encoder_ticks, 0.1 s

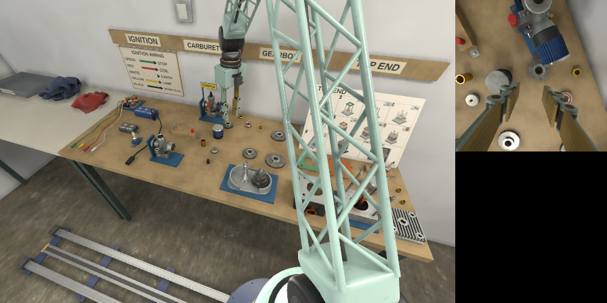R joints 4 40 93 0 48 -27, 844 -62 108, -2 0 -100, 39 -92 -1, 49. Torso joints 38. Base. Camera 58 187 669, 67 -20 -71, -29 -96 0
2099,2501,3112,2050,2595,1737,49,38,0,0,2048

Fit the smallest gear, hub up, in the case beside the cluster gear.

2097,2536,3079,2053,2574,1731,49,38,0,0,2048
